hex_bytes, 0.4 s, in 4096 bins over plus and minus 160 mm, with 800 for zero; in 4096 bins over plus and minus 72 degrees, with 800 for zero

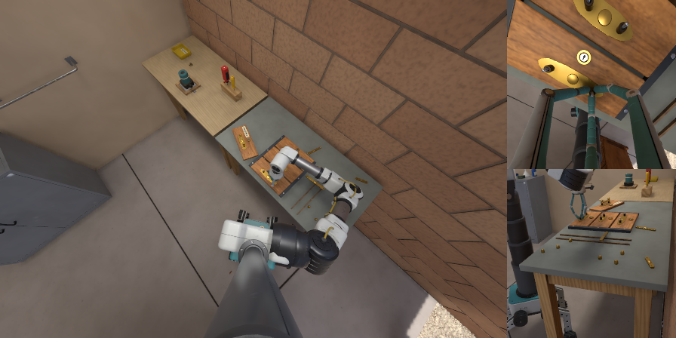R 130 1085 336, 0 100 -1, 69 -1 -72, 8, tips 0 -10 199, 10 6 199, -9 5 199. Base. Camera 1123, 0 93 36, 100 0 0

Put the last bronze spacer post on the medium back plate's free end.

800800800800800800EF48007798218BC86B84274285184D800800800
